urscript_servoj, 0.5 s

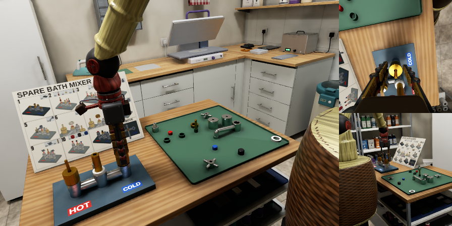R joints -37 34 31 77 0 38 142, 538 386 104, 0 0 -100, -97 24 0, 47. Torso joints 371. Base. Camera -20 533 486, 78 -46 -42, -54 -84 -7
servoj([-0.6498, 0.5873, 0.5479, 1.3414, -0.0033, 0.6621, 2.4699])
rq_move(164)
set_torso([0.371])
set_base([0.000, 0.000, 0.0000])

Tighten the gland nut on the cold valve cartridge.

servoj([-0.6492, 0.5891, 0.5482, 1.3399, 0.0040, 0.6628, 1.4047])
set_base([0.000, 0.000, 0.0003])
